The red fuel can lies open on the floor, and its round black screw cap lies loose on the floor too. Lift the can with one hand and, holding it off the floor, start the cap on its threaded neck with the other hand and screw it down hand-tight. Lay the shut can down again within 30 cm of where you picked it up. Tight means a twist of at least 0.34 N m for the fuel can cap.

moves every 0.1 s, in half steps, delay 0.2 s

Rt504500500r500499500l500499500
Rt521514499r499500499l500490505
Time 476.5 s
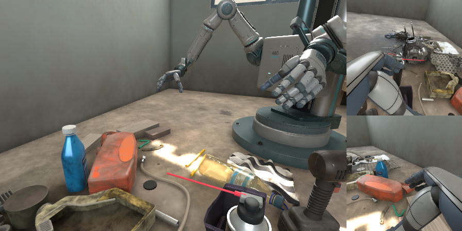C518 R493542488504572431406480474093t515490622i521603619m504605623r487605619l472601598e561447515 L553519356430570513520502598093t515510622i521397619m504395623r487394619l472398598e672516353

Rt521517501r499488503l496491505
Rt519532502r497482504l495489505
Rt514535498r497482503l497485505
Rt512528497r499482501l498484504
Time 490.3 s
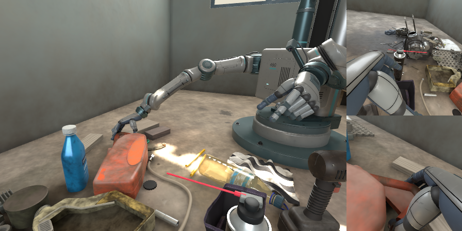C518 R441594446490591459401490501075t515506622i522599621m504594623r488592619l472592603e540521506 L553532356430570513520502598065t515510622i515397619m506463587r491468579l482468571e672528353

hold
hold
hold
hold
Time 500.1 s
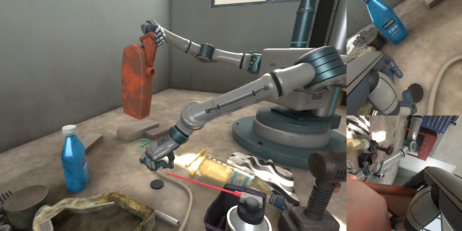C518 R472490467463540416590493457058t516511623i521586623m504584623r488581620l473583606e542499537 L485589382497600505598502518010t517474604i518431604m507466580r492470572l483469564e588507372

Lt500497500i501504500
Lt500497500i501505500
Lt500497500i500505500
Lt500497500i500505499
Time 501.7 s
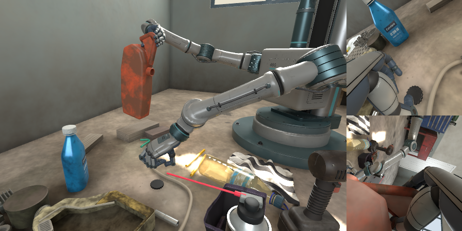C518 R472490467463540416590493457058t515511623i521586623m504584623r488581620l473583606e542499537 L485589382496600506598503518025t515482608i516420608m507464587r492469578l482468570e589506371

L497514495496500500500t500501500
L498516496496502500500
L500516496497502499500
L500514496497502499500
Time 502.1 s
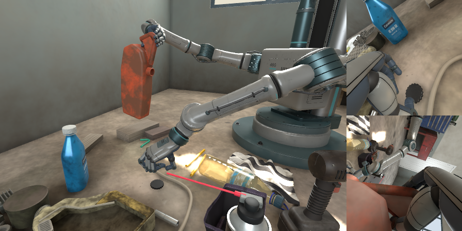C518 R472490467463540416590493457058t515511623i521586623m504584623r488581620l473583606e542499537 L485593381497600503598503517029t516486607i515419608m507464587r492469578l482468570e588508372

L498512496497502499500
L499514498497502499500
L498516496
L498516496497500499500
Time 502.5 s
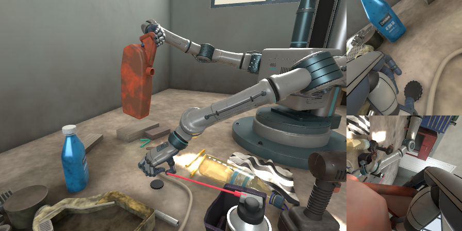C518 R472490467463540416590493457058t515511623i521586623m504584623r488581620l473583606e542499537 L485596380498600501599502515029t516486607i515419608m507464587r492469578l482468570e587510373

L499516498
L500514500
L500516500
Rt498541487r500497500 L500514500
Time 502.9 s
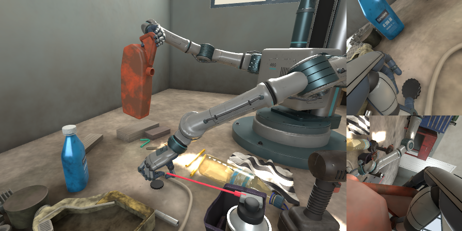C518 R472490467463540416590493457058t515511623i521586623m504584623r488581620l473583606e542499537 L484599380498600500599502515029t516486607i515419608m507464587r492469578l482468570e586513374

L500514500
L500514500
L500514500
L500512500
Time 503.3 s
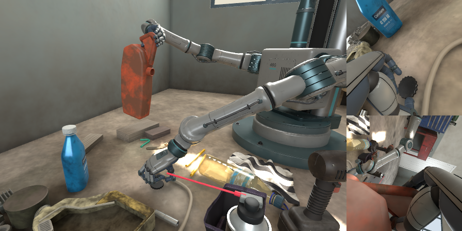C518 R472490467463540416590493457058t515511623i521586623m504584623r487581620l473583606e542499537 L484603380498600500599502515029t516486607i515419608m507464587r492469578l482468570e586515375

hold
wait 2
L500504500t501494498i501505497
L500508500
hold
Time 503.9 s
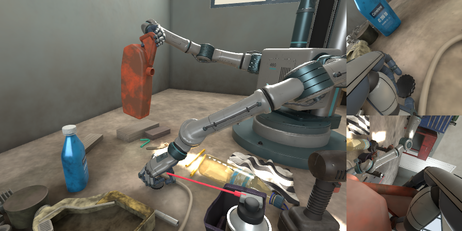C518 R472490467463540416590493457058t515511623i521586623m504584623r487581620l473583606e542499537 L484605380498600500599502515029t516486607i515419608m507464587r492469578l482468570e586516375

Lt501496498i501505500
Lt500498500i500502500
L500502500500500500500t501495499i501505499m500501497r500501497l501500499
Li501506498m500502496r500501496l501501497
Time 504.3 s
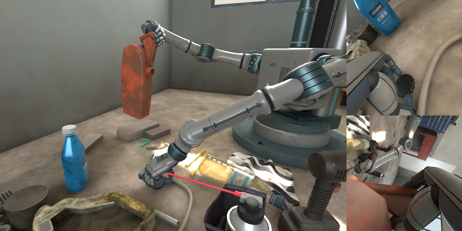C518 R472490467463540416590493457058t515511623i521586623m504584623r487581620l473583606e542499537 L485605380499600500599502515022t516480606i516424605m507464587r492469578l482468570e585517375

Lm500502496
Lm500501496r500501496l501501497
hold
hold
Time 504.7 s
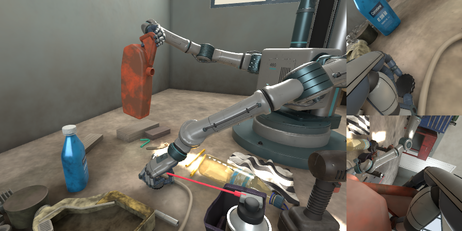C518 R472490467463540416590493457058t515511623i521586623m504584623r487581620l473583606e542499537 L484605380498600500599502515020t516480605i517425605m507465584r492469576l482468568e585517375

L500498500m500500498r500500497l501500499
L500492500
L500486500
L500480500t500495499
L500456500t500494498i500505499m500501499r499500497l500500499
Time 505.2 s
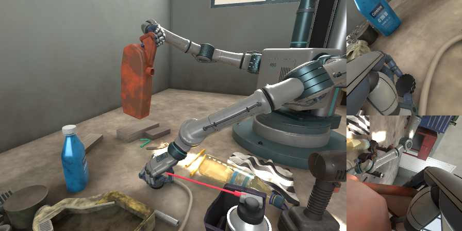C518 R472490467463540416590493457058t515511623i521586623m504584623r487581620l473583606e542499537 L485604380499600500599501515018t517479605i517426604m507466580r492470572l483469565e586516375

L499432503503500501500m500501498l501500498
L501418515511496504500t500493498i501507498m500501497r500500496
L504416530518490509500i501509497m500501497r500500496l501500498
L504430538524486513500t501492498i502510497m500500497l501500498
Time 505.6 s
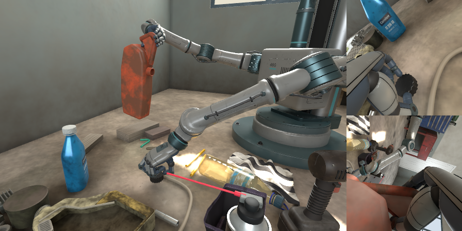C518 R472490467463540416590493457058t515511623i521586623m504584623r487581620l473583606e542499537 L485596380498600500599502515017t517478605i517426605m507466579r492470571l482469563e587511373

L504444543527484513500t501491498m500500497r500500496l501500498
L505454547529484513500t501490497i502511496m500500497r500500496l501500498
L505456547529484514500i502512496m500501497r500500496l501500498
L504458545529482514500
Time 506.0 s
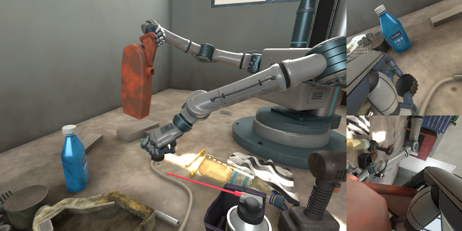C518 R472490467463540416590493457058t515511623i521586623m504584623r487581620l473583606e542499537 L485581388489598516597506525017t517478605i517426605m507467575r492470568l483469560e592502368

L504458545528482515500m500500497l501500499
L505458547528484515500
L504458545529484514500
L504460545529484514500
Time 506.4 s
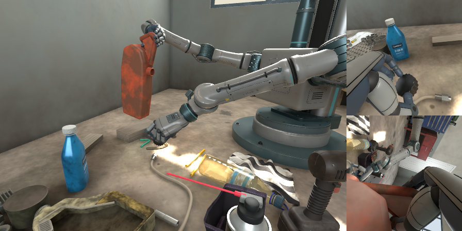C518 R472490467463540416590493457058t515511623i521586623m504584623r487581620l473583606e542499537 L486570400474590536591510540016t517478605i517426605m507467571r492471565l483470558e597500365

L505462547529484514500e514530484
L505460547529482514500e516536483
L505460547528482515500
L505458547528484515500
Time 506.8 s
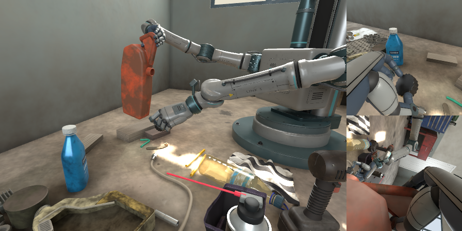C518 R472490467463540416590493457058t515511623i521586623m504584623r487581620l473583606e542499537 L487562409462578549585509551017t517478605i517426605m507467570r492471565l483470558e600503361

L504460545529484514500
L504460547530484516500
L504462547528484515500
L504460549528484515500
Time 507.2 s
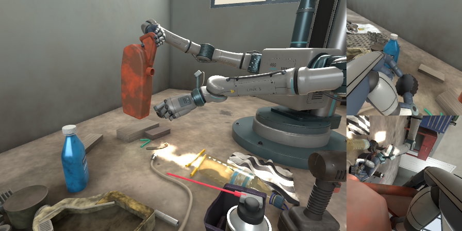C518 R472490467463540416590493457058t515511623i521586623m504584623r487581620l473583606e542499537 L487553420448562559577505563017t517478605i517426605m507467570r492471565l483470558e602510359

L504460549528484515500
L504462549529482514500
L504462549529482514500e477530521
L504462549528484515500e474526524
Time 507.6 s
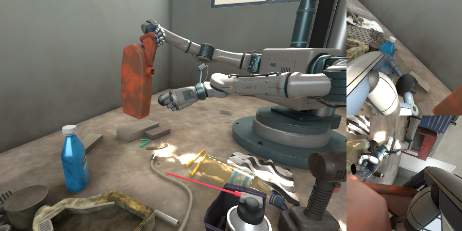C518 R472490467463540416590493457058t515511623i521586623m504584623r487581620l473583606e542499537 L488543432433540563568498573017t517478605i517426605m507467570r492471565l483470558e599515361

L504462549528484515500e471522528
L505460551528484515500e466516535
L504462549529484514500
L504462552529484514500
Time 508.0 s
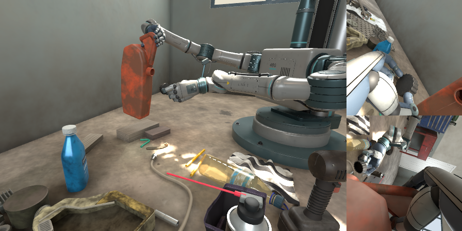C518 R472490467463540416590493457058t515511623i521586623m504584623r487581620l473583606e542499537 L489534443423519560559488580017t517478605i517426605m507467570r492471565l483470558e594520366

L503464550528482515500
L503466546525484514500
L503472537521488510500
L501484520512494505500
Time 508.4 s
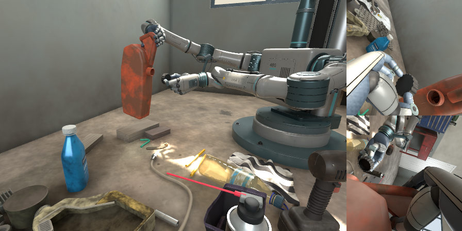C518 R472490467463540416590493457058t515511623i521586623m504584623r487581620l473583606e542499537 L489525453415498552551477583017t517478605i517426605m507467570r492471565l483470558e586522375

L499494507
Rt499541487m500484497r501498500
hold
L497498504500498500500
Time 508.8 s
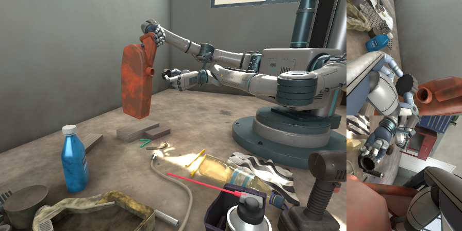C518 R472490467463540416590493457058t515511623i521586623m504584623r487581620l473583606e542499537 L490522457413491548549472583017t517478605i517426605m507467570r492471565l483470558e582522381

L480496514500494500500
L464492527500488500500
L457492530499488498500e469498563
L457492530501490497500
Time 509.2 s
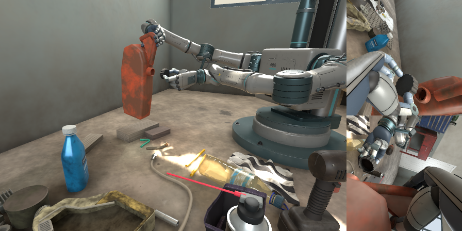C518 R472490467463540416590493457058t516511623i521586623m503584623r488581620l473583606e542499537 L487522459411491546546472584017t517478605i517426605m507467570r492471565l483470557e581521384

L462494523502494499500
L472496516i501512494r499501498l501499499
L478500509
L482502504
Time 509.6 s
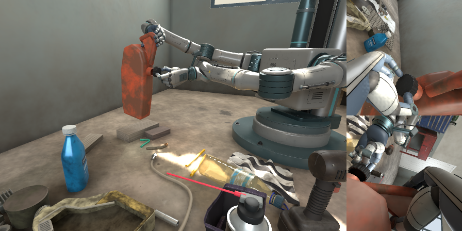C518 R472490467463540416590493457058t516511623i521586623m503584623r488581620l473583606e542499537 L478520465409492540541471587017t517478605i517426605m507467570r492471564l483470557e576521396

L487502504
L489502501
L494500501
hold
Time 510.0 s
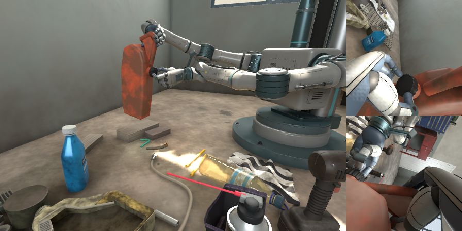C518 R472490467463540416590493457058t516511623i521585623m503584623r488581620l473583606e542499537 L475521466409492540541471587017t517478605i517426605m507467570r492471563l483469556e575521399

Rm502485498r500496500
L500500500
L500500500498500501500t500491498i502511496
Rr500498500 L500500500491502504500t499495499i501508497
L498498501487506509500
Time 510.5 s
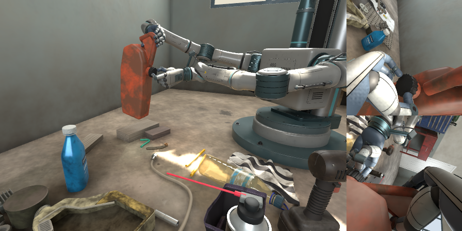C518 R472490467463540416590494457058t515511623i522585623m504584623r487581620l473583606e542499537 L474521466409492540541472587017t517478605i517426605m507467570r492471563l483469556e574521400

L498498501484510513500t499494499
L497498499478508513500
L497500499453500526500t500493498e501494497
L498500501426494539500t500492498i501507498
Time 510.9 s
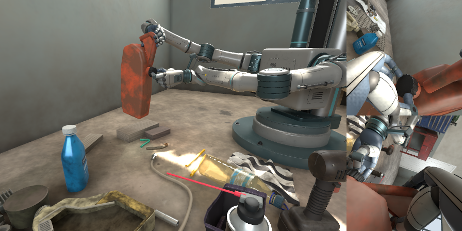C518 R472490467462540417590494457058t515511623i522585623m504584623r487581620l473583606e542499537 L474521466412490546547484587017t517479606i517427604m507467570r492471563l483469556e575521398

L498500501415492545500t500491497i501508498
L498498501411490546500t500490497i501509497e494486514
L497498499411490546500t500489497
L500500500411490546500t501488496i502511496
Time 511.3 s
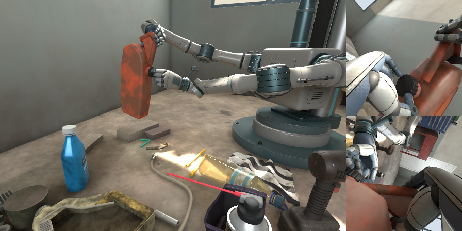C518 R472490467462540417590494456058t515511623i522585623m504584623r487581620l473583606e542499537 L473521466413490548539543581017t517479606i517427604m507467570r492471563l483469556e574518399

L499498498411490546500
L499498498411488546500t500488496
L499496498411490546500e499480498
L500496500411490546500
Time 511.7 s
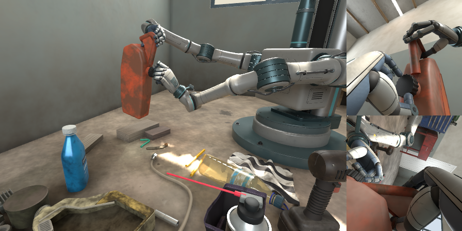C518 R472490467462540417590494457058t515511623i522585623m504584623r487581620l473583606e542499537 L473521466413490547509593537017t517479606i517427604m507467570r492471563l483469556e574515401

L501496497413490546500
Rt501541487r500497500 L502496499411490546500
L502496499411490546500
L503496501411490546500
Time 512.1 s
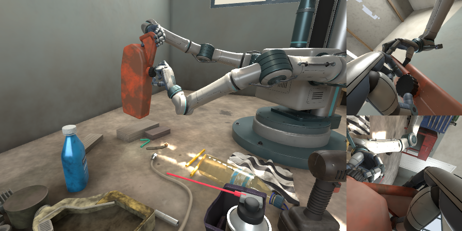C518 R472490467463540416590494457058t515511623i522585623m504584623r487581620l473583606e542499537 L474521465413490547474592472017t517479606i517427604m507467570r492471563l483469556e574509400

L503496501413490546500
L503496501413490546500e516434501
Rr501499500 L503498501414490543500
L503498501412490544500
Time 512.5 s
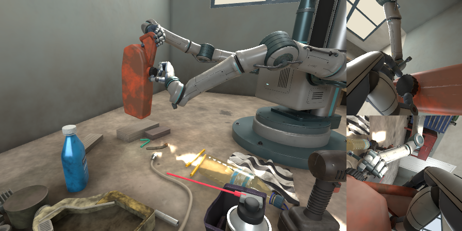C518 R472490467463540416590493457058t516511623i521585623m504584623r487581620l473583606e542499537 L474521465413489547454550426017t517479606i517427604m507467570r492471563l483469556e575497400

L502498504410490545500
Rt498541487r500497500 L502500504411490546500
L502502504413490546500e532430538
L504502503418490541500
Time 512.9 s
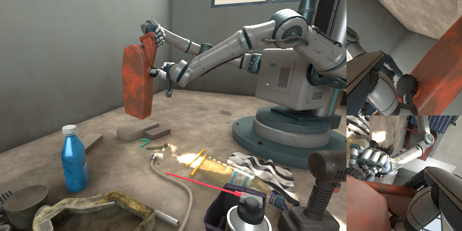C518 R472490467463540416590493457058t517511623i522585623m504584623r488581620l473583606e542499537 L474520465413489548457470415017t517479606i517427604m507467570r492471563l483469556e580481404

Rr501499500 L503502501448492526500
hold
hold
Rr500497500
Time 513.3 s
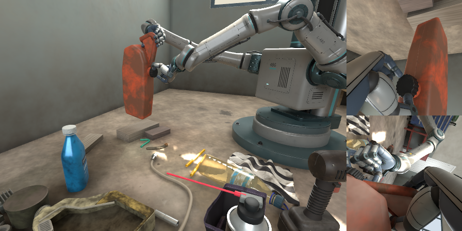C518 R472490467463540416590493457058t517511623i522585623m504584623r488581620l473583606e542499537 L474520465413489548476425439017t516479607i517428604m507467570r492471563l483469556e586469411

Rr500496500 Lt500491497i501508498l500500501
L501500502500500500500t500497499i500503499l500500501
Rt497541487r500499500 Lt500501500i500499500r501500500l501500500
Lt500503501i500496500r501500500l501500500
Lt499506502i499494501r500500499
Rr501497500 Lt498510505i498490507m500499507r499499505l500500506
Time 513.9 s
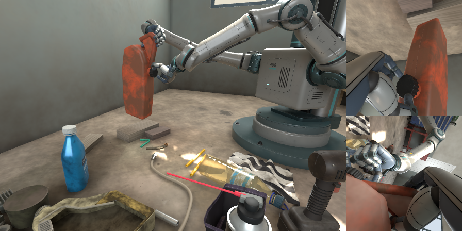C518 R472490467463540416590493457058t517511623i522585623m504584623r487581620l473583606e542499537 L474520465413490548476425439018t516480607i517428604m507467570r492471563l482469556e587469412

Lt498509505m500499511r499500506l500501507
Lt499504502i499495505m500498511r499498511l500499507
L500498500505500497500t500499500m500498509l500499504
L498498501538504481500m500498506r500498506l501500505
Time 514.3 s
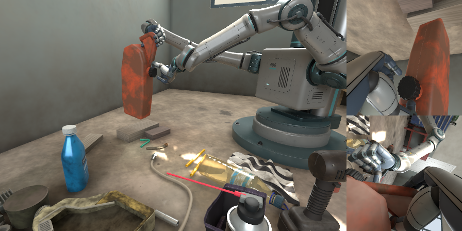C518 R472490467463540416590493457058t516511623i522585623m504584623r488581620l473583606e542499537 L474520465413489547476425438032t515489611i515418610m507467576r492471568l482469560e587469412

L496496502569508463500r500499504l500499506
L496498497585510455500m500499502l500499506
L498496496590510455500
L502498495590510455500
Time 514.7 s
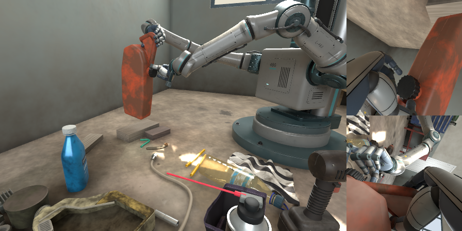C518 R472490467463540416590493457058t516511623i522585623m504584623r488581620l473583606e542499537 L474520466412490547462455419033t515488611i515417611m507464586r492469577l483469568e583474408

L502498495588512456500e478580469
L502498495588510456500
L502500495588510456500
L503498496588510456500
